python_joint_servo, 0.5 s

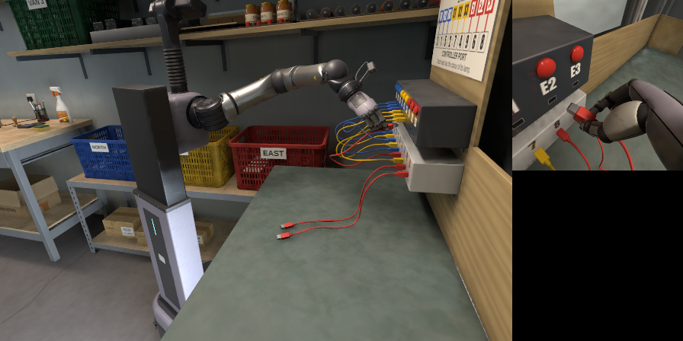R joints 108 19 -103 93 88 -51 35, 224 -698 301, 43 -43 -79, -77 -64 -7, 3, tips 14 29 105, 14 50 105, 5 38 53, -8 36 47. Torso joints 744. Base. Camera -558 -993 521, 65 66 -39, 69 -72 -7
arm.servo_j([1.880, 0.327, -1.803, 1.623, 1.529, -0.883, 0.611])
arm.gripper.move(0.003)
arm.move_thumb(0.014, 0.029, 0.105)
arm.move_index(0.014, 0.050, 0.105)
arm.move_middle(0.005, 0.038, 0.053)
arm.move_ring(-0.008, 0.036, 0.047)
torso.move(0.744)
base.move(0.000, 0.000, 0.000)

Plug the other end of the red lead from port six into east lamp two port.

arm.servo_j([1.846, 0.355, -1.780, 1.574, 1.547, -0.871, 0.647])
arm.gripper.move(0.000)
arm.move_thumb(0.015, 0.034, 0.103)
arm.move_index(0.014, 0.044, 0.103)
